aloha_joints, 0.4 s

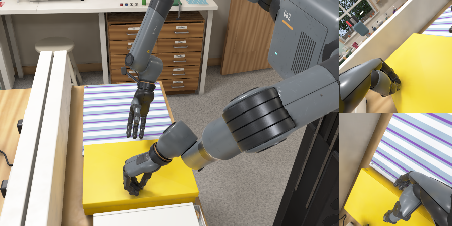R joints 91 57 -140 91 -151 -18 35, 512 -204 92, 20 92 -33, 15 -37 -92, 76, tips 17 0 124, 28 93 125, 6 93 125, -17 93 121. L joints 80 39 -123 103 17 -47 120, 524 34 69, -1 0 -100, -99 17 1, 0, tips 16 -42 123, 24 -53 125, 6 -51 125, -13 -52 121. Torso joints 787. Camera 598 738 834, -17 -79 -58, -98 18 4
[1.402, 0.683, -2.149, 1.804, 0.297, -0.823, 2.092, 0.00, 0.016, -0.042, 0.123, 0.024, -0.053, 0.125, 0.006, -0.051, 0.125, -0.013, -0.052, 0.121, 1.593, 0.997, -2.452, 1.585, -2.641, -0.315, 0.610, 0.80, 0.017, 0.000, 0.124, 0.028, 0.093, 0.125, 0.006, 0.093, 0.125, -0.017, 0.093, 0.121, 0.787]

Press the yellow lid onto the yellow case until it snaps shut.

[1.393, 0.678, -2.148, 1.793, 0.292, -0.819, 2.093, 0.00, 0.016, -0.044, 0.122, 0.024, -0.052, 0.125, 0.006, -0.050, 0.125, -0.013, -0.052, 0.121, 1.620, 1.124, -2.518, 1.526, -2.683, -0.538, 0.604, 0.79, 0.017, 0.001, 0.124, 0.028, 0.092, 0.125, 0.006, 0.093, 0.124, -0.017, 0.093, 0.121, 0.787]
